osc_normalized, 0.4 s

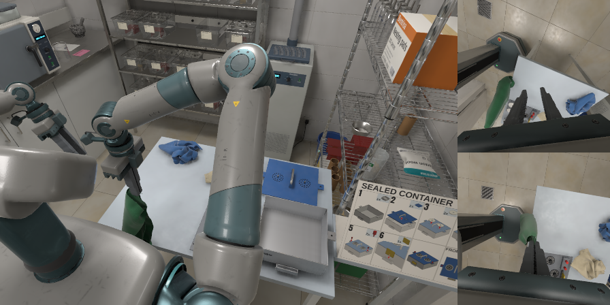R 359 110 292, 0 0 -100, 100 2 0, 2. L 460 401 268, 1 -42 -91, 86 47 -21, 35. Base. Camera -52 -285 912, 71 19 -68, 27 -96 2

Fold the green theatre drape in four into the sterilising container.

[0.220, -0.003, -0.172, 0.047, -0.001, -0.001, 0.95, -0.032, -0.045, -0.078, 0.080, 0.054, 0.154, 0.45, 0.000, 0.000, 0.000]
